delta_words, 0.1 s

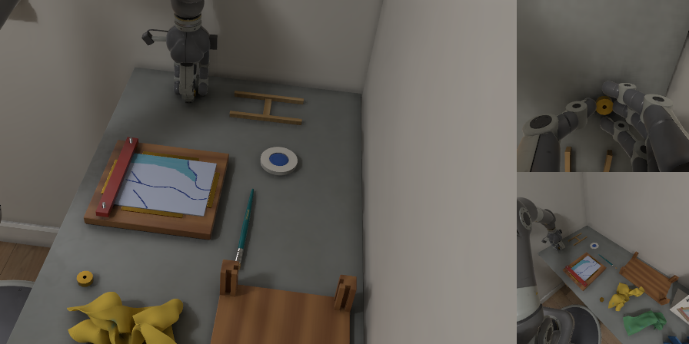R -112 881 1191, 0 100 1, 4 -1 100, 23, tips 0 -22 175, 30 7 176, 0 24 178, -30 7 176. Base. Camera 905, 4 69 72, 100 -6 0

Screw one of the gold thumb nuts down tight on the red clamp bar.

R up 3 close 15t500505498i500501500m500492498r500501500 B500500500
